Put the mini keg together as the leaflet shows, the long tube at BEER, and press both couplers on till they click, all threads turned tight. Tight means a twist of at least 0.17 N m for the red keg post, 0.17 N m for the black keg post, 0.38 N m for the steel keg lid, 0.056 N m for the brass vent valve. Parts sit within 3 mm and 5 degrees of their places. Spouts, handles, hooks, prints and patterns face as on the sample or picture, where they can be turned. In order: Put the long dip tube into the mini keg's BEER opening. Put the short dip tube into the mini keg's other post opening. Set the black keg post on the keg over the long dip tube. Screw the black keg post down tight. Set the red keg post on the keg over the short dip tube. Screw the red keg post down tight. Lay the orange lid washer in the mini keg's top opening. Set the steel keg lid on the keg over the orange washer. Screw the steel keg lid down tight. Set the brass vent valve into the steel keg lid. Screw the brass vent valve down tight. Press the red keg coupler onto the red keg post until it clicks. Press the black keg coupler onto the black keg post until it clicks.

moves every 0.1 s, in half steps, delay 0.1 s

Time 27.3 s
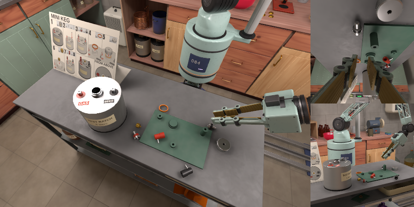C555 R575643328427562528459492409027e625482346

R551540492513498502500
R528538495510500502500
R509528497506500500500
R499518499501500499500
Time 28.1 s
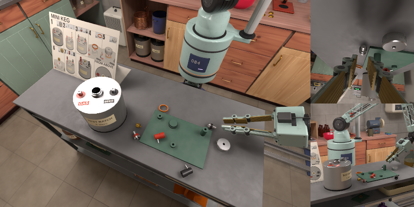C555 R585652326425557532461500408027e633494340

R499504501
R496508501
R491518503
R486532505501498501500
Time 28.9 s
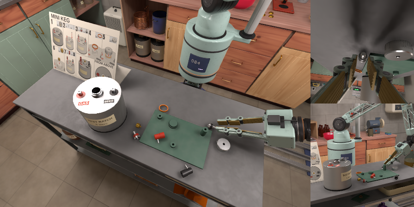C555 R580662328424556532461500408027e632502334

R494514503
R496506501
R497504500
hold
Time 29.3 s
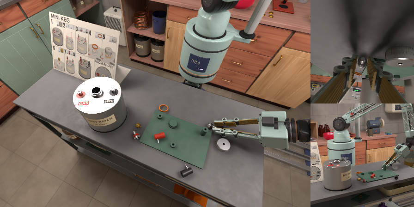C555 R579665329424557532462500408027e632504333

hold
hold
R501498501500500500480
hold
R500500500
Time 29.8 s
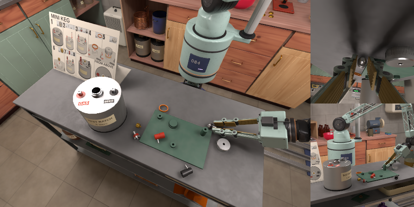C555 R579665329424557532462500408027e632503333

hold
hold
hold
R500498500
R500486500
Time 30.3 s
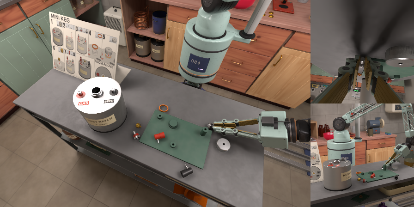C555 R579665329424557532462500408013e632503333

R497466500496500499500
R487440498493502498500
R470422498492506497500
R446422496492514497500
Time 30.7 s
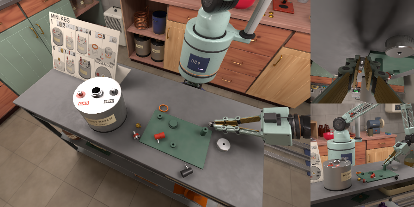C555 R577655329425559530461497408013e627491340

R424430496492518497500
R411442494492520500500
R405450494490522501500
R401458493491520503500
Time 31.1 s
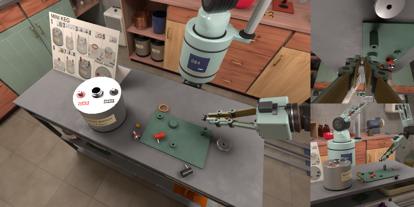C555 R560641328432564535448492415013e606477345

R405464494493514501500
R424474493496494504500
R443480496500476506500
R462484498503466506500
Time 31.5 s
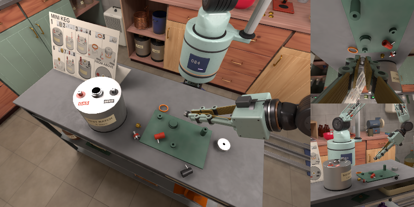C555 R543634327435567537442489419013e593472348

R467488498506462503500
R470490498507460502500
R470490498508460500500
R473490498507462499500
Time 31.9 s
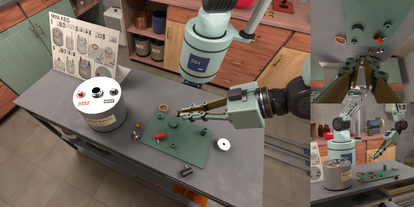C555 R534631326426564519469492405013e593466354

R475490500507464496500
R475492502507464496500
R473490501509464494500
R473490501509464494500
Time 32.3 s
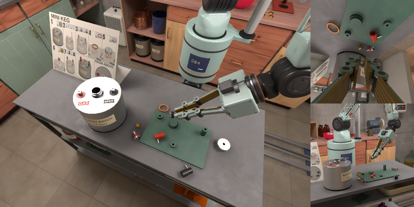C555 R528629326424566502496499400013e589460360

R473490501509464494500
R473490504509464492500
R473488504507466490500
R473488504507466490500
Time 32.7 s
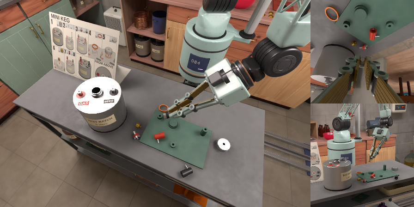C555 R522627327430570486524505403013e580452369

R472490502507464490500
R472490505509464492500
R472488505509464492500
R472488505506466492500
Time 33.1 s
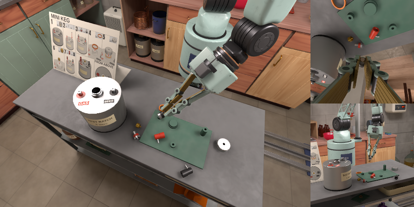C555 R516625328440575473549509413013e569445380

R472490508507466493500
R473490507507464493500
R473488507509464494500
R473488507510464496500
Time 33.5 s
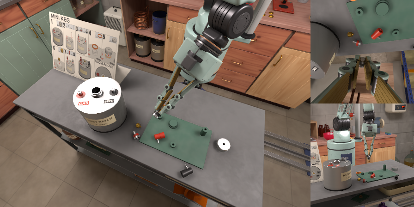C555 R509622329452580463571510430013e558440391

R474488508510464499500
R474488508508464500500
R479490507508470500500
R487496504506484500500
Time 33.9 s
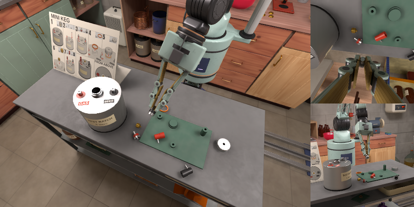C555 R505620331463583459586514450013e552438399

R497498500501496501500
hold
R501500499
R497500500501496501500
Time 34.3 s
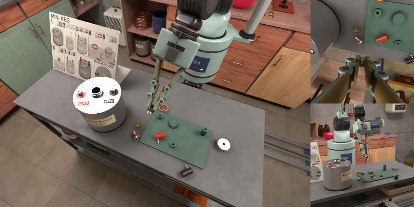C555 R503619331465584458589515457013e550437401

R487496504506482503500
R480492508510470504500
R476490510513466504500
R479490510513466504500
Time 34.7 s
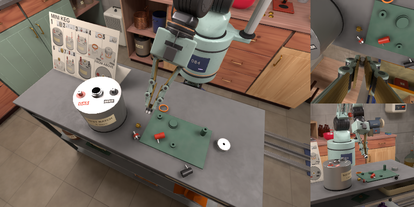C555 R501619332469585457593519469013e548436404

R479490510513466507500
R479492510513468510500
R480492508514468512500
R480492508514468512500
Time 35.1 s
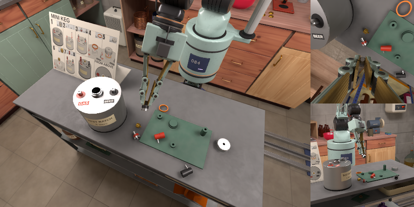C555 R496617334475588459597525496013e544435409

R481492510515470513500
R481490510515470513500
R480490508515470513500
R479490510515470513500
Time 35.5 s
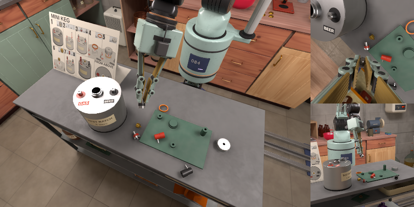C555 R492615336476590463592533523013e543434411

R479492510515470513500
R480488511517470514500
R479488510515470516500
R479488510517470517500
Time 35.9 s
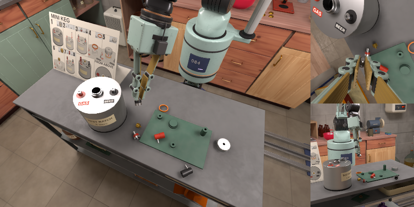C555 R488614338476592469578538550013e543434413

R479488510517472517500
R480488508517474517500
R479488510517472517500
R479490510518472519500
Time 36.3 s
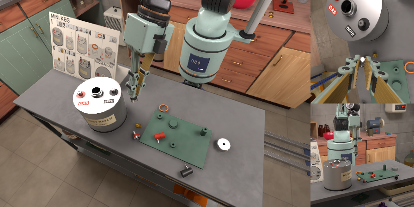C555 R484612340472592473562539568013e544433413

R480492511518474519500
R480490508517474517500
R481490510518472516500
R480492511520472517500
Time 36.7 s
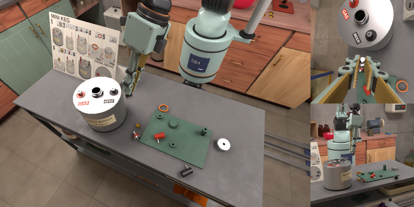C555 R480610343465591479541535584013e545433413

R479492510518474519500
R477492511518474519500
R479492512518474519500
R476492512518474519500
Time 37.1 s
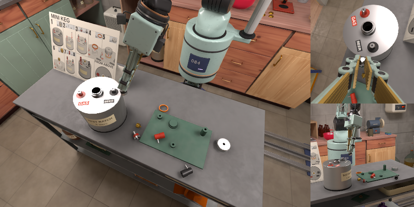C555 R475609345457589483514525596013e546433412

R474494514519474520500
R473496515521474519500
R473498515518478516500
R473500515515480516500
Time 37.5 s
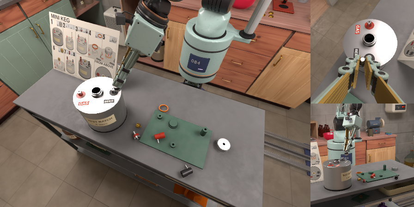C555 R469607348448585486492511599013e545434410

R477506511513484513500
R484510507511488509500
R491514506508494503500
R496516504504498501500
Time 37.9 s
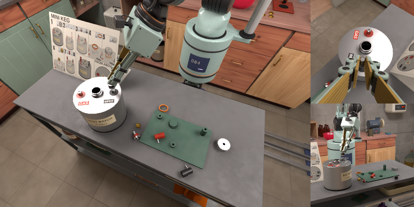C555 R464609351444582488480501598013e543436407

hold
hold
hold
hold
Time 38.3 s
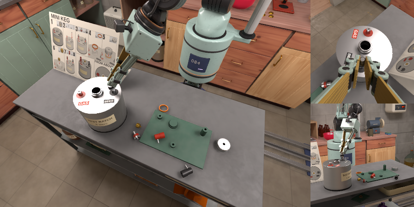C555 R464611351443582488480500598013e542437406

hold
R503502500
R503506500
R503508500
R500510500
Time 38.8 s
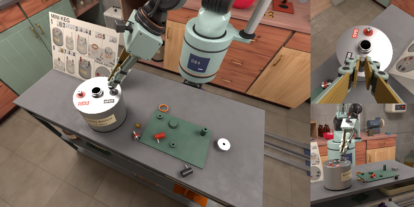C555 R465611351444582488480500598013e542437405

R500512500
R500512500
R501512501
R501512501
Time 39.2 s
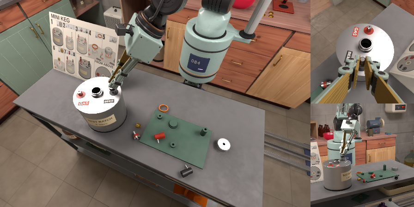C555 R465614351444582488480500598013e541438403

R499512501
R499510501
R500500500
hold
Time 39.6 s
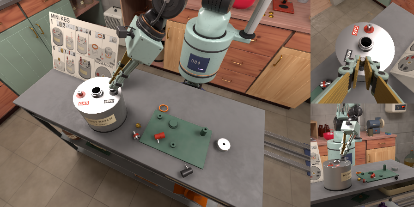C555 R465615351443581488480501598012e540439402

hold
hold
hold
hold
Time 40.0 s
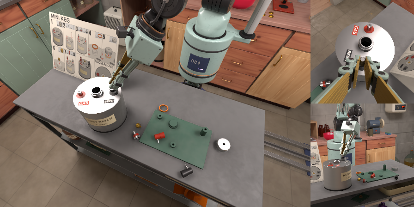C555 R465615351444582488480500598012e540439402

R499500501500498500524
hold
hold
hold
